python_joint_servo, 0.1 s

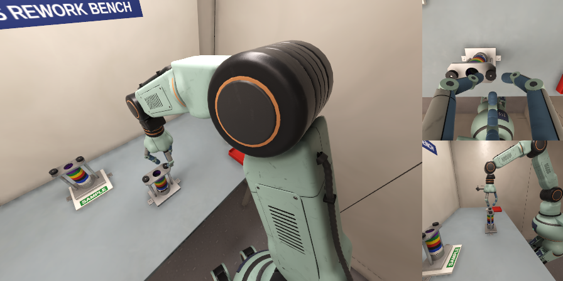R joints -22 17 94 -4 61 125, 453 179 1046, 1 0 -100, -21 -98 0, 38, tips 0 -27 147, 23 14 147, -23 14 147. Torso joints 263. Base. Camera 47 174 1515, 64 -31 -70, -43 -90 0
arm.servo_j([-0.379, 0.293, 1.646, -0.063, 1.057, 2.190])
arm.gripper.move(0.038)
arm.move_thumb(0.000, -0.027, 0.147)
arm.move_index(0.023, 0.014, 0.147)
arm.move_middle(-0.023, 0.014, 0.147)
torso.move(0.263)
base.move(0.000, 0.000, 0.000)

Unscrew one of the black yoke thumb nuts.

arm.servo_j([-0.378, 0.300, 1.665, -0.064, 1.031, 2.191])
arm.gripper.move(0.039)
arm.move_middle(-0.023, 0.013, 0.147)
